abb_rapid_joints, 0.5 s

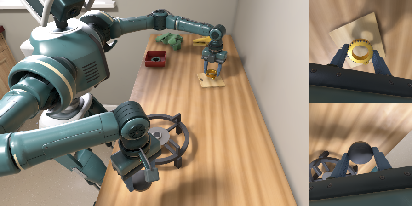R joints -33 106 37 115 -77 87 -107, 377 -372 147, 0 0 -100, -63 -77 0, 57. L joints 86 44 -90 65 89 -87 91, 573 337 51, 0 0 -100, 94 -34 0, 57. Torso joints 359. Base. Camera 494 -667 653, -18 75 -63, 98 19 -4
T_ROB_R: MoveAbsJ [-33.4,105.8,37.4,115.1,-76.9,86.8,-106.7], vmax, fine, tool0;
T_ROB_R: g_MoveTo 56.9;
T_ROB_L: MoveAbsJ [86.1,43.7,-90.0,65.2,88.7,-86.6,91.4], vmax, fine, tool0;
T_ROB_L: g_MoveTo 56.7;
Set_torso [359.2];
Set_base [0.0,0.0,0.0];

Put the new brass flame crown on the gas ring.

T_ROB_R: MoveAbsJ [-33.2,105.8,37.5,115.1,-76.7,87.1,-106.7], vmax, fine, tool0;
T_ROB_R: g_MoveTo 40.0;
T_ROB_L: MoveAbsJ [90.8,42.4,-89.6,82.1,90.9,-90.9,107.4], vmax, fine, tool0;
T_ROB_L: g_MoveTo 39.7;
Set_torso [357.9];
